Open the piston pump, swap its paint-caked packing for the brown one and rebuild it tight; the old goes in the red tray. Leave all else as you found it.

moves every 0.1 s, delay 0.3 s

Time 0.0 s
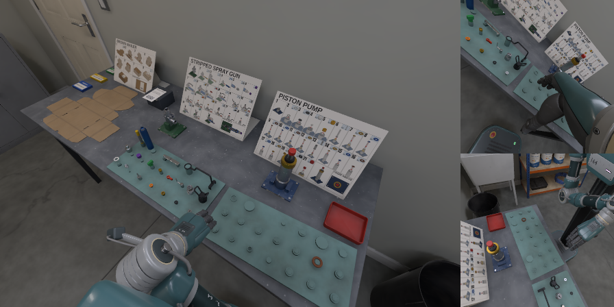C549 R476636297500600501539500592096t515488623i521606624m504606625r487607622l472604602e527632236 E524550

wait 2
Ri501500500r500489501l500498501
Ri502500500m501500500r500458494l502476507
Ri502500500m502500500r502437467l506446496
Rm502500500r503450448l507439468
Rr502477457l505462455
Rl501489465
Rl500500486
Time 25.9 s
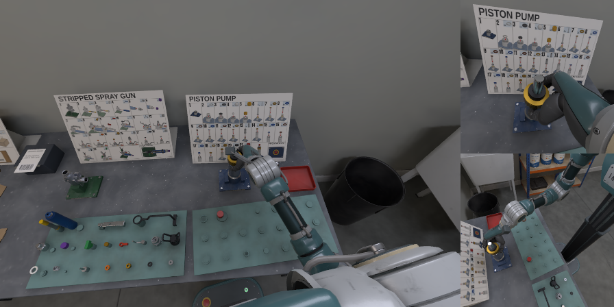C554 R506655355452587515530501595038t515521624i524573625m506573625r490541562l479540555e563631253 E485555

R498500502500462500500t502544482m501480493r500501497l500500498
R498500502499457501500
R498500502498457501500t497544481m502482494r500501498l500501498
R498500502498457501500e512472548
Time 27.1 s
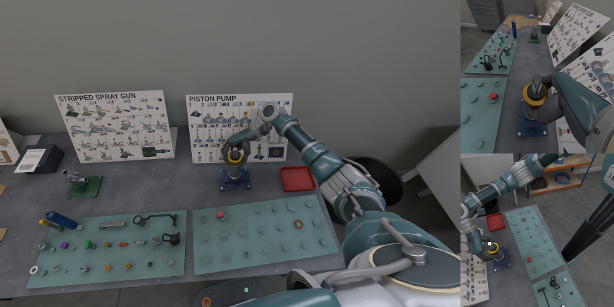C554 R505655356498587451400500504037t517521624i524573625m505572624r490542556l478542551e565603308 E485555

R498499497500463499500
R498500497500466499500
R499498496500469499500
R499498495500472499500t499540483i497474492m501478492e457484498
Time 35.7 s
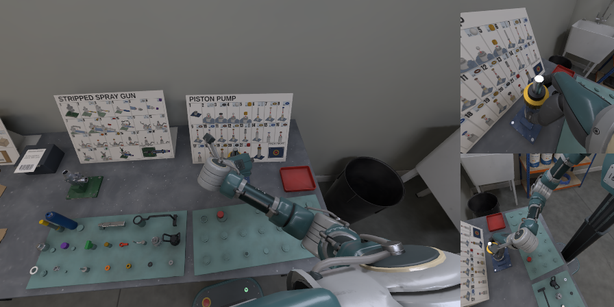C554 R506655354483587547594500535052t516513624i523580625m506580625r490540566l479539560e561625280 E485555

Rt499505500i500495500m500495500
hold
Rt500505500i500495500m500495500
Rt500504500i500495500m500495500
Rt500504500i500495500m500501500
Rt500505499i500498499m500498499
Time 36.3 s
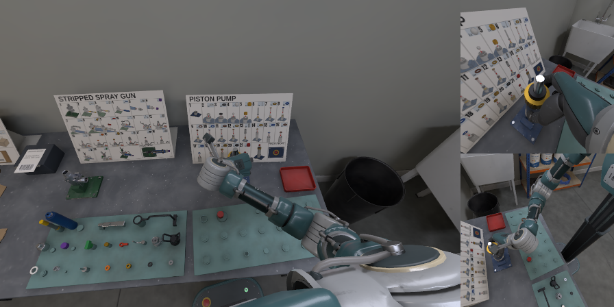C554 R506655355483587547594500535044t515517624i523576625m506576625r490540566l479539560e561625280 E485555

Rt502522495i499490498m500489497r500501498l500500498
Rt504537487i498482495m499481494r500500497
R500499499500495500500t504542483i498478493m499479492r500500497l501500497
R501499499500483500500t503536488i498482495m499482494r500500497l501501497
R502499500500468500500t502530491i499484496m500484495r500500497e549483500
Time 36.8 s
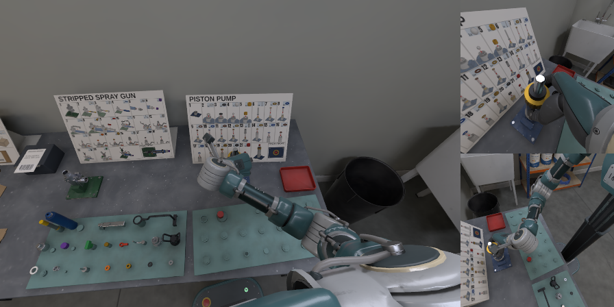C554 R506655355483587547594500535038t515520624i523573625m506574625r490540564l479539558e561625280 E485555

R503500502500454501500t503535488i498482495m500482494r500500497l500500498
R503500503499445501500t503539485i498480494m500480493r500500497l500500498
R502500504499442500500t504543482i497478493m499479492l500500498e566445513
R501500504499447500500i498478494r500501497l500501498e550444520
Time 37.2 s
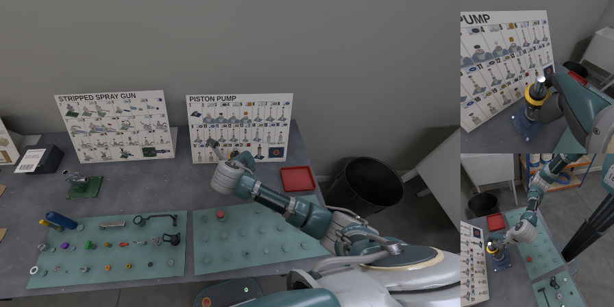C554 R506655355461587531563500578037t516520624i524572625m506573625r490540560l479540555e579618281 E485555

R501500503500458501500m499479493l500501498e531453520
R501500503500466501500
R500500502499469501500
R500500503500474501500r500502499l500501499
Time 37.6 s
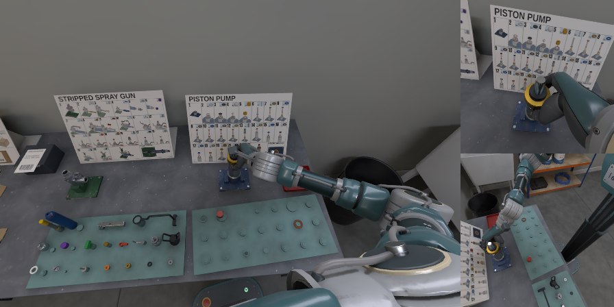C554 R505655355451587501503500600037t516520624i524571625m505573624r490541557l478540552e599597288 E485555

R500500503500480500500
R500500502500483500500e496473523
R500500502500484500500
R501500503500484499500
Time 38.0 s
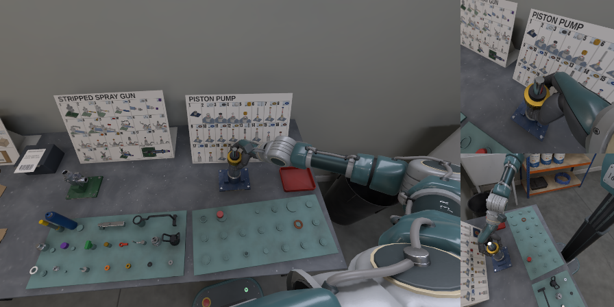C554 R505655355453587482464500593037t516520624i525571625m506572625r490542556l478542551e600584297 E485555

R500500503500484499500e492495511
R500500503500484500500
R500500503500479500500
R498500504500469499500t501544482m500481493r499501500
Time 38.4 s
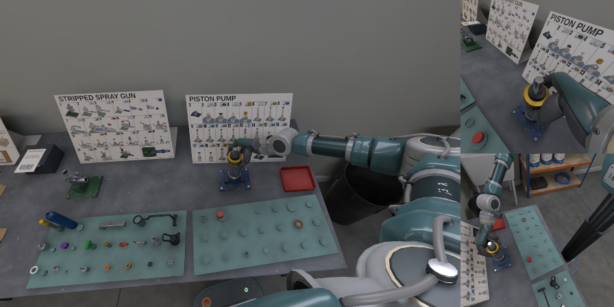C554 R505655355459587472443500582037t517520624i525571625m506572625r490542556l478542551e598577304 E485555

R497500504499462500500
R496500504499455500500e452513528
R495500503500448500500e435507536
R494500502500444500500e420502537
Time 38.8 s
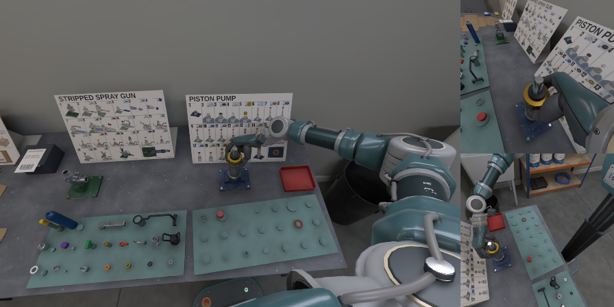C554 R505655356477586455411500545037t517520624i525571625m507572625r490543556l478542551e589584309 E485555

R494500501500444499500e410498532
R494499500500449499500e411494522
R496499499500459499500e422494512
R496499499500466499500e428495502
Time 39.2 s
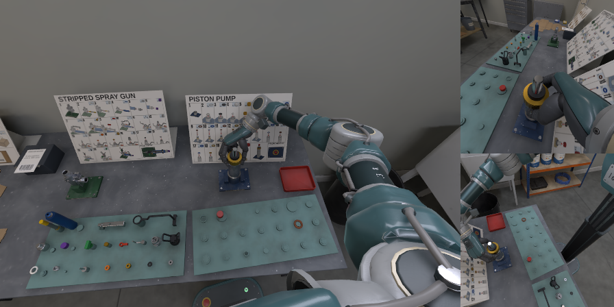C554 R504655356511587452403499476037t518520624i525571625m507572625r490543556l478542551e559586322 E485555

R497499498500468499500e425496495
R497497497500470499500t499543482
R497497496501472499500e453498490
R497497496500473500500e471498493
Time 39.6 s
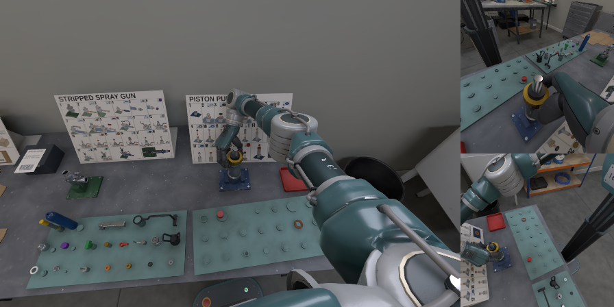C554 R505655356535587464429499430037t518521624i525572625m507573625r490543556l478542551e529584324 E485555

R496497497500474500500e485499496
R496499497500474500500e496499499
R496499497500473500500i496476492m499478492e510497504
R497499496500472500500e517496507
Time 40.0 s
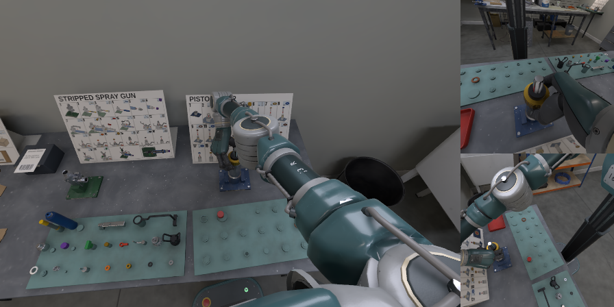C554 R505655355546587480461500408037t516521624i525572626m507574625r490543556l478542551e516583321 E485555

R497499496500472500500
R497499496500470500500
R498498495500460500500
R499498494500449500500e519485510
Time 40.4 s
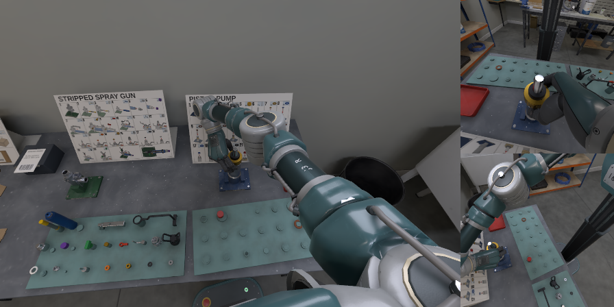C554 R505655355550587500500500400037t515521624i525572625m508574625r490543556l478542551e522582323 E485555

R500499494500443500500
R501499494500442500500
R502498495499442500500
R502499496499443500500e523475508
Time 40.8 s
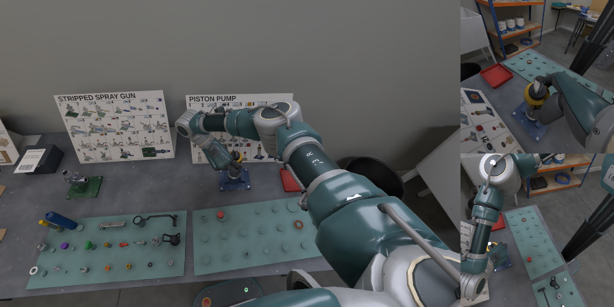C554 R505655354534586537572501431037t514521624i525572625m508574625r490543556l478542551e532576327 E485555

R502499496499453499500t504542482
R501499497500465499500
R500499497500481499500
hold
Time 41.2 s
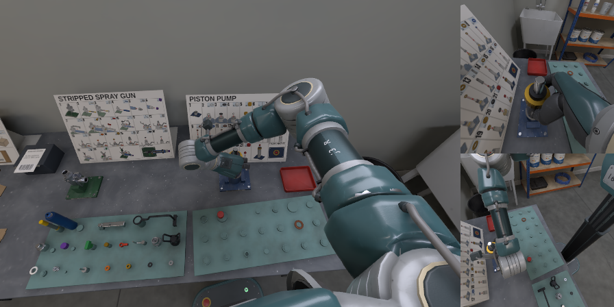C554 R506654354503587550600501492037t514521624i525572625m508574625r490543556l478542551e542566330 E485555

hold
R499499497500500500500t503533489i497483495m499483495
Rt501512498i499494499m500494499
Rt500499500i500501500m500501500
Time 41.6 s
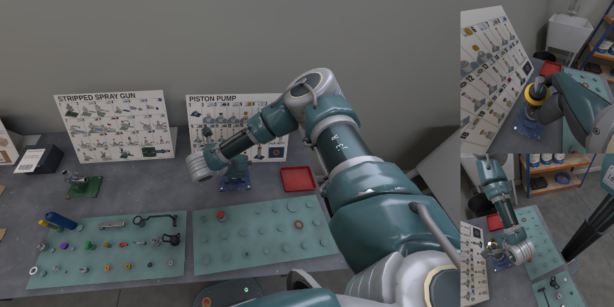C554 R506654354496587550600500509037t514521624i525572625m508574625r490543556l478542551e544564330 E485555

Rt500499500i500501500
R498499498t499499500i500502500m500502500
Rt499499500i500502500m500502500
Rt499495500i500505500m500505500r500499501l500499501
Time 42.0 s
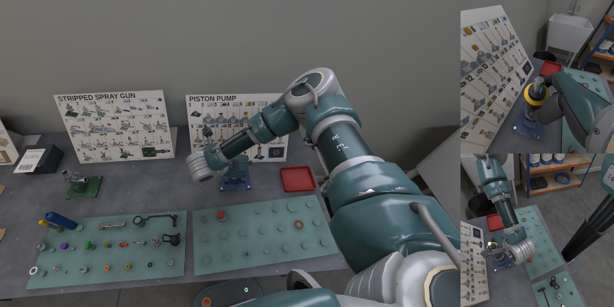C554 R506654354495587549600501509042t515518624i525574626m508575626r490543556l478542551e545564330 E485555

Rt500494500i499507500m499507500r500500503l500500503
Rt501496500i499505500m499504500r500498506l500499503
Rt501499500i499501500m499500500r500499503l501498506
R499499499500502500500m499498500r501497504
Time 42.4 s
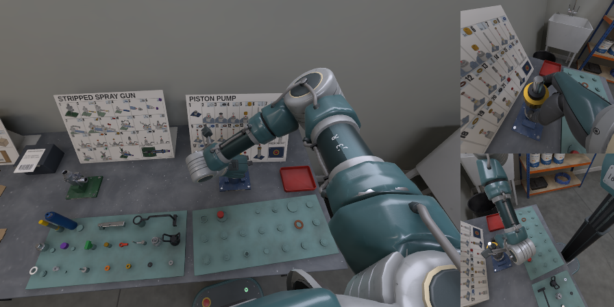C554 R506654354495587549600500509051t514514624i525579626m508581626r490542557l478541552e544564330 E485555

R498499499500512500500r500498504l500500503
R497500500501526499500l500500502
R496500500501541499500r500500502
R494500501500552500500r500501501
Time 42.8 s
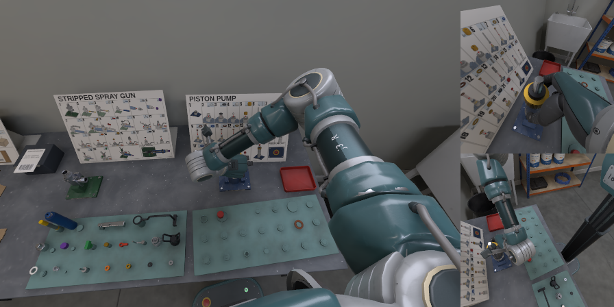C554 R505654354499587550600501502053t515513624i524580626m506581626r490540563l478539558e543565330 E485555

R495500502500556500500r500501501l501500501
R496500502500557499500
R498499503501557499500e473517490
R499500504501556500500
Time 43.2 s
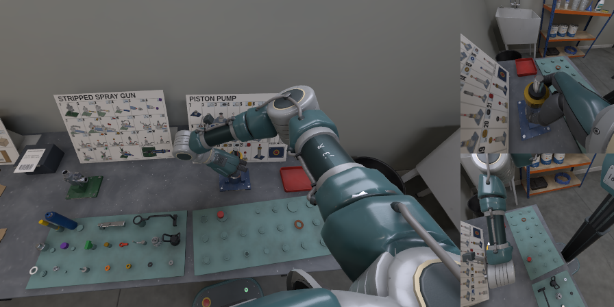C554 R505654354536587535569500428052t515513624i524580626m506580626r490540565l479539559e534575327 E485555

R499499504501549500500
R501500502501542500500
R501499502501538500500
R502498500501533500500
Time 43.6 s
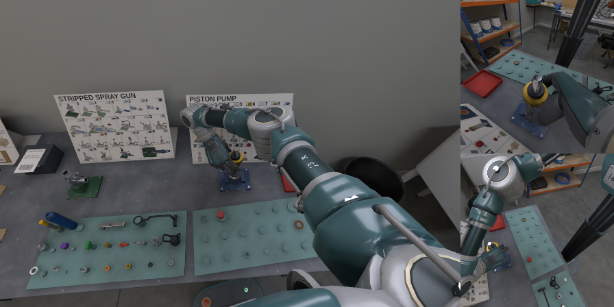C554 R504655355550587503506500400052t515513624i524580626m506580626r490540566l479539560e523581323 E485555

R501498498501529499500
R504499500501527499500e514500503
R502500500500526500500e520501504
R502500501501528500500
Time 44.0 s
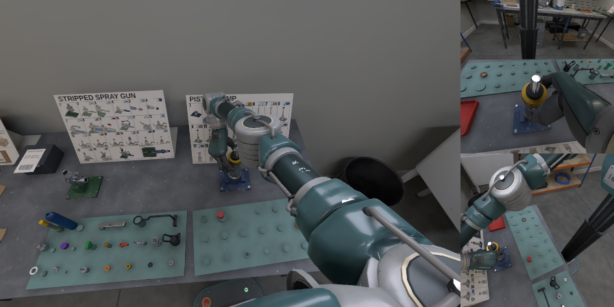C554 R505654355545587478456500410052t515513624i524580626m506580626r490540566l479539560e519583321 E485555

R502500500501531500500
R504499499501532500500e561509500
R504499499501536500500e564512492
R504499499501546500500e578512483
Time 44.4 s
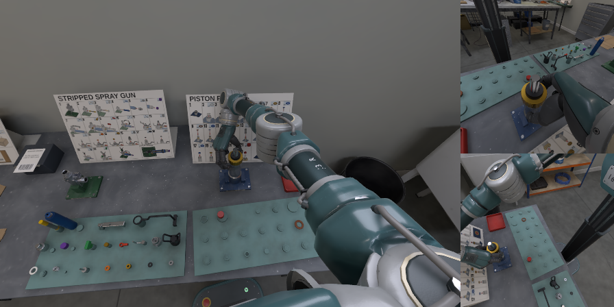C554 R505655355532586462423501436052t515513624i524580626m506580626r490540566l479539560e536584324 E485555

R505499499501555500500e587509472
R506499498501558501500e584505463
R505498497501555501500e572499461
R503498496501548500500e556493466
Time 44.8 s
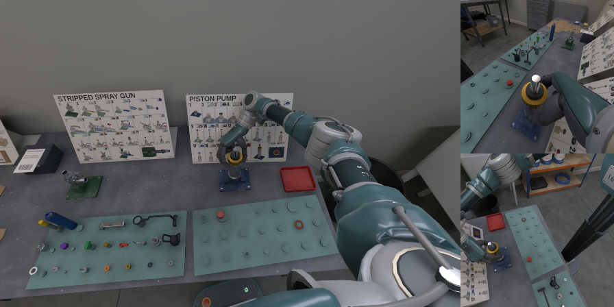C554 R505655355503587450400501497052t515513624i524580626m506580626r490540566l479539560e568588317 E485555

R501499496501543500500e542488473
R500500496501537500500e530485481
R500500496501529501500e520486489
R500499496501523501500e513492492
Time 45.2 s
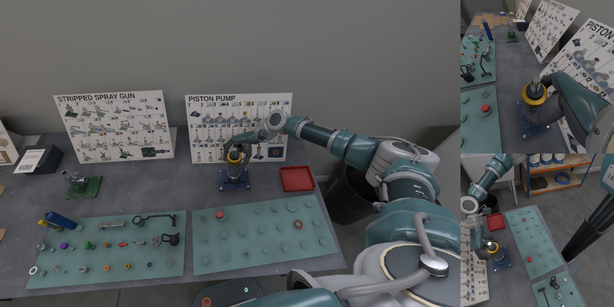C554 R505654356469587461424501565052t515513624i524580626m506580626r490540566l479539560e593585304 E485555

R500499496500520500500e510501489
R499499495500520500500e507511484
R499500495500520500500e505521479
R498500496500524500500e501529475
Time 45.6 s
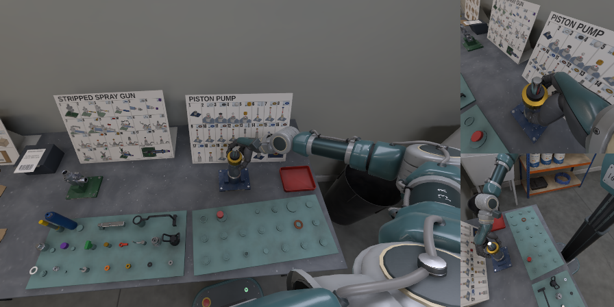C554 R505654355456587476453501588052t515513624i524580626m506580626r490540566l479539560e600582299 E485555

R499500497501528499500
R499499497501530499500
R499500497501532499500
R497500496501542499500
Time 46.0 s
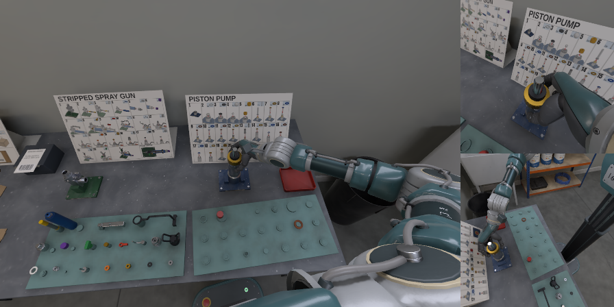C554 R505655355450587495492501600052t515513624i524580626m506580626r490540566l479539560e600593289 E485555

R497500495501552499500e452554479
R496500495501557500500e435552486
R494499496501557499500e424544494
R494500496500547499500e430530499
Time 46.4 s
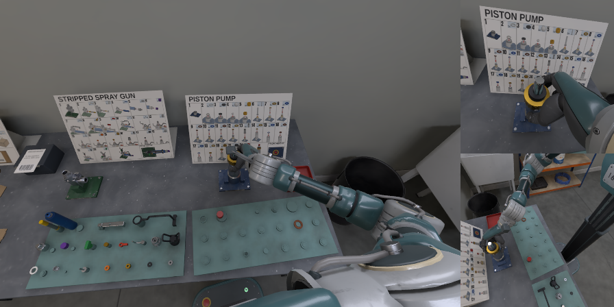C554 R505655355455587522545501589052t515513624i524580626m506580626r490540566l479539560e588612279 E485555

R494500496500535499500e446517502
R497500497500519499500
hold
R500499499500501499500
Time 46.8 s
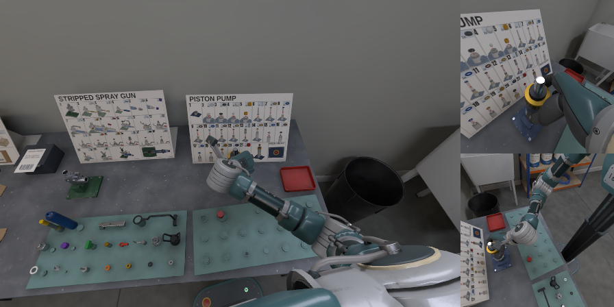C554 R506654355479586546592501540052t515513624i524580626m506580626r490540566l479539560e562626277 E485555

hold
R497500499t500503500i500497500m500497500
Rt500505500i500495500m500495500
Rt500505500i500495500m500495500
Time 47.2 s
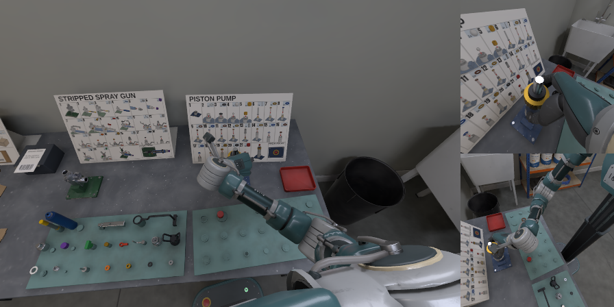C554 R506654355483586547594500534052t515513624i524580626m506580626r490540566l479539560e558627278 E485555

Rt500504500i500494500m500498500
Rt500504500i499499500m500500499
R499499499t500504500
Rt500507499i499494499m500495499
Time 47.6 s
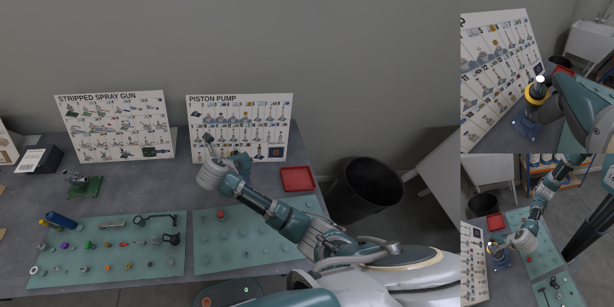C554 R505654355483587547594500534043t515518625i524575626m506577626r490540566l479539560e558627278 E485555

Rt502524494i499484497m500486497r500500498l500500498
Rt504538486i498476494m499479493r500500497
Rt504539485i498477493m499479493l501500497
R499499499500498500500t503531490i498482495m500484495r500500497
R500499499500488500500r500500497l501501498
R502499500500474500500l500500498
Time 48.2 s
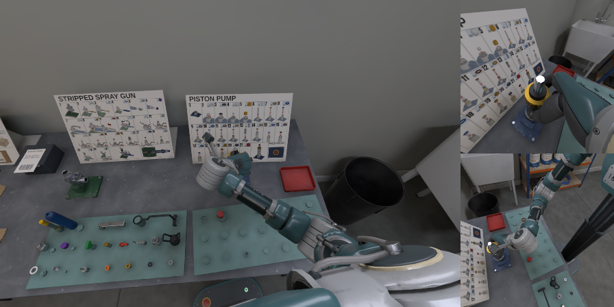C554 R505654355483587547594500534038t515521624i525573626m505575625r490540564l479539558e558627278 E485555

R503500501500459500500t504536487i497481494m500482494r500500497l500500498e562477501
R503500502500448500500t505540484i496479493m500480493l500500498
R502500503499443501500t505542482i496478493m500480493r500501497l500501498e573449512
R501500503499444501500l500501498
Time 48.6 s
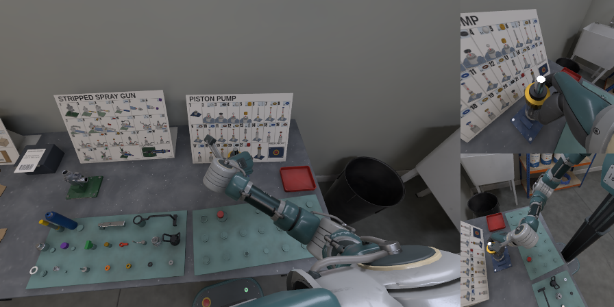C554 R506654355471587540582500558038t515521624i525572625m506575625r490540561l479540555e574622278 E485555

R501500503499453501500r500501498l500501498
R500500502500463501500r500501499l500501498
R500500502500468501500
R500500502500470500500m500481494r499501499
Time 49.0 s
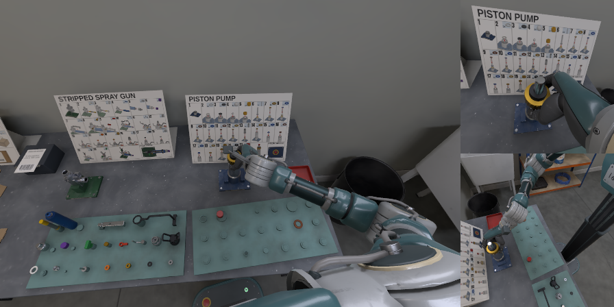C554 R505655355451587503508501600037t516521624i524572625m505574624r490541557l478541552e597601285 E485555

R500500502499475500500
R500500502499478500500
R500500502500480500500
R500500502500480500500
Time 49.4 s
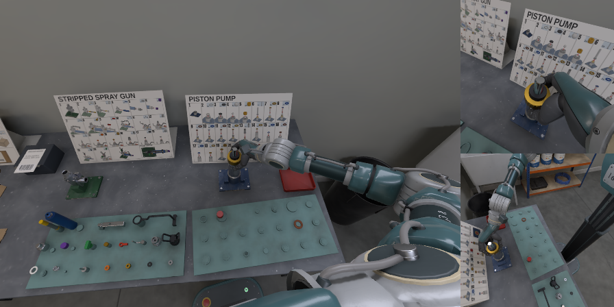C554 R505654355453587484468500595037t516521624i524572625m505574624r490542556l478542551e600587295 E485555

R500500502500479500500
R499500503499472499500t501542482r500501500
R498500503499465499500
R497500503499460500500
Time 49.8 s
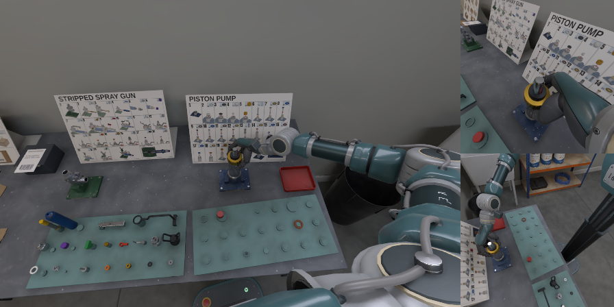C554 R505654355460587471441500581037t517520624i524572625m505573624r490542556l478542551e598583301 E485555

R496500503499453500500
R496500502499446500500
R495500501499443499500
R494500500499442499500
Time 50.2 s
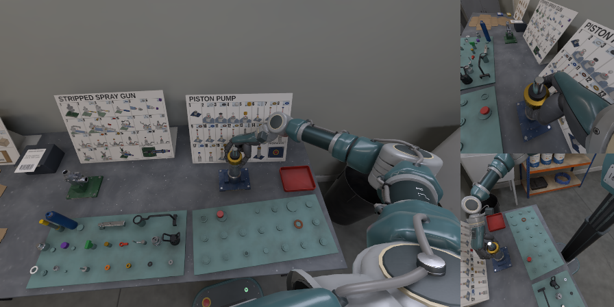C554 R505654356480587455408500540037t517521624i524572625m505573624r490543556l478542551e582589310 E485555

R495500499499447499500
R496499498500453499500t499542483m500482495
R496499497500456498500
R497498496500457498500
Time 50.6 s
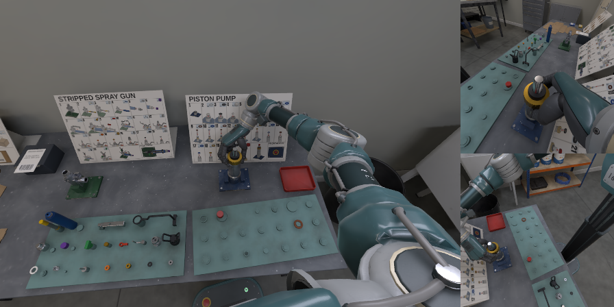C554 R505654356519587454408499460037t518521624i524572625m505573624r490543556l478542551e546587323 E485555

R497498495500457498500
R497498496500459499500t498541483
R497498496500462499500e509499503
R498499496501464499500e515497505
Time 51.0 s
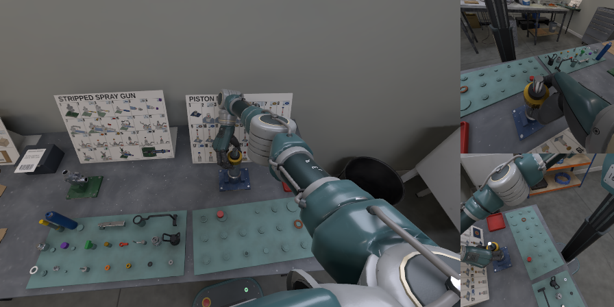C554 R505654355544587478457499410037t517522624i524573625m505574625r490543556l478542551e519583321 E485555

R498499496500464499500t501540483i497476493m501479493e513496504
R498499495500456499500e517494506
R498499494500447499500e522491507
R500499494500443500500e523485509
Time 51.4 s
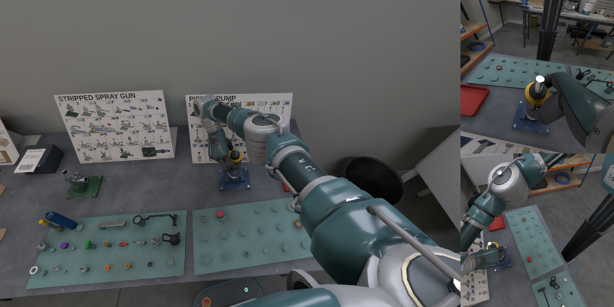C554 R505654355549587502503500400037t513523624i525574625m505576625r490543556l478542551e525583323 E485555

R500498495500442500500e518471512
R501499495500442499500t504539484e517466512
R502499496500444499500e520470509
R502499497500453499500e519476506
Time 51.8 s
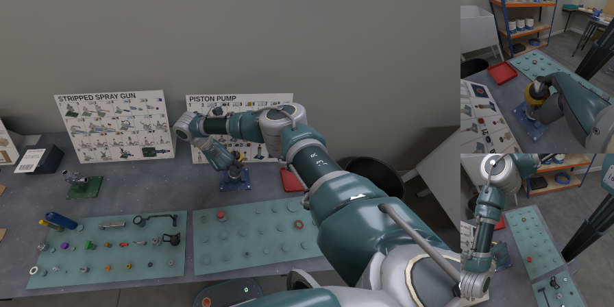C554 R505654355534587536572501431037t512523624i526573625m507576625r490543556l478542551e535575327 E485555

R501499497500465499500t506539484
R500499498500481499500
R499499498
hold
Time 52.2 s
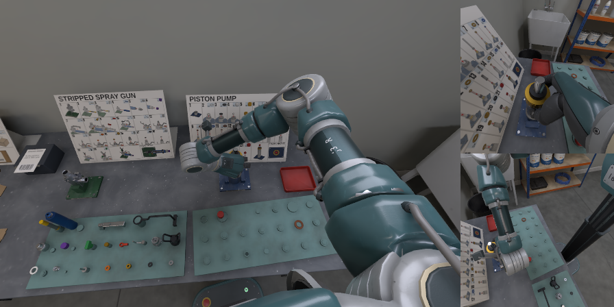C554 R505654354500587550600501498037t512523624i526573625m507576625r490543556l478542551e543564330 E485555

hold
Rt503521494i497488497m500488497
Rt500499500i500499500m500499500
Ri500501500m500501500
